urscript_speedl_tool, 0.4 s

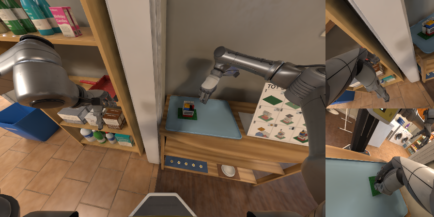R 259 437 499, 1 100 0, -74 1 -67, 6, tips 17 38 134, 25 62 135, 6 59 135, -11 46 60. L -225 334 295, 0 100 0, 0 0 -100, 104, tips 9 10 133, 25 -112 135, 6 -113 135, -11 -113 131. Base. Camera 563, 0 71 70, 100 0 0

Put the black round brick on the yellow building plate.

speedl(in_tool([-0.133, 0.164, -0.035, 0.00, 0.01, 0.17]), a=5) # right
rq_move(255) # right
set_thumb([0.000, 0.000, 0.000]) # right
set_index([0.000, 0.000, 0.000]) # right
set_middle([0.000, 0.000, 0.000]) # right
set_ring([0.000, 0.000, 0.000]) # right
speedl(in_tool([-0.002, 0.000, 0.000, 0.00, 0.00, 0.00]), a=5) # left
rq_move(0) # left
set_thumb([0.000, 0.000, 0.000]) # left
set_index([0.000, 0.000, 0.000]) # left
set_middle([0.000, 0.000, 0.000]) # left
set_ring([0.000, 0.000, 0.000]) # left
set_base([0.000, 0.000, 0.000])
